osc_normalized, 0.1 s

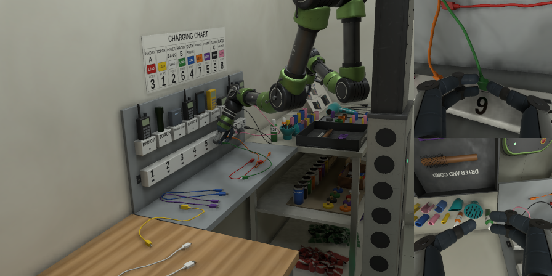R 338 -490 218, 23 1 -97, 0 100 1, 21, tips 0 -19 129, 12 19 131, -12 19 131. L 574 -54 101, 34 -26 -90, 19 96 -21, 11, tips 0 14 129, 12 -15 130, -12 -12 131. Base. Camera -281 1555 646, 48 -83 -27, -87 -49 -6

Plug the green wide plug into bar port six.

[0.000, 0.000, 0.000, 0.000, 0.000, 0.000, 0.67, 0.000, 0.000, 0.000, 0.000, 0.000, 0.000, 0.000, 0.000, 0.000, 0.005, -0.002, 0.003, -0.039, 0.002, 0.000, 1.00, 0.000, 0.000, 0.000, 0.000, 0.000, 0.000, 0.000, 0.000, 0.000, 0.000, 0.000, 0.000]
